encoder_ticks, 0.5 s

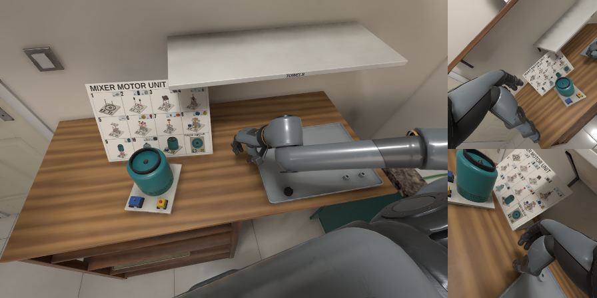R joints 20 84 -58 132 25 -40 58, 462 -219 1032, 0 0 -100, 93 37 0, 32, tips 17 22 123, 26 71 125, 6 71 124, -13 40 67. L joints 16 87 43 125 109 -104 25, 391 327 1483, 0 1 -100, -94 35 0, 96, tips 17 13 122, 29 -106 123, 6 -107 125, -18 -107 121. Torso joints 845. Base. Head -20 54. Camera 119 -25 1591, 56 -20 -80, -34 -94 0
2275,3007,1391,3551,2331,1595,2706,32,17,22,123,26,71,125,6,71,124,-13,40,67,2232,3040,2533,3472,3285,868,2338,96,17,13,122,29,-106,123,6,-107,125,-18,-107,121,845,0,0,2048,1824,2657

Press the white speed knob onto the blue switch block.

2018,3126,1508,3465,2134,1762,2940,34,16,21,123,26,72,125,6,72,125,-13,41,67,2232,3040,2532,3472,3285,868,2337,96,17,13,122,29,-106,123,6,-107,125,-18,-107,121,845,0,0,2048,1824,2657
